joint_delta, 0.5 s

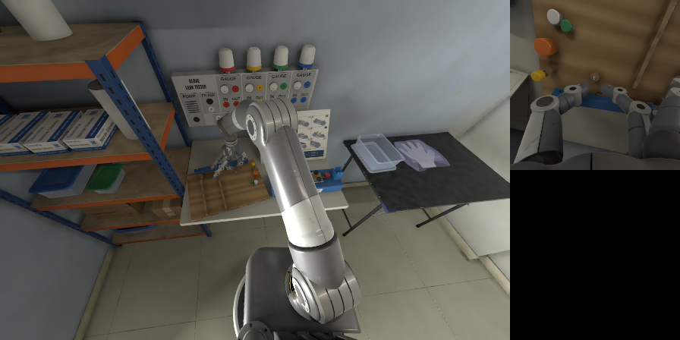R joints -23 49 5 82 -21 58 -102, 635 283 926, 0 -1 -100, -45 89 -1, 21, tips 0 -23 176, 30 125 157, 0 21 178, -30 123 159. Torso joints 822. Base. Camera 15 158 1684, 61 1 -79, 2 -100 0

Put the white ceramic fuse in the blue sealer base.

R498508495502510487500501t500500500i500501500m500500499r500502498 B500500500
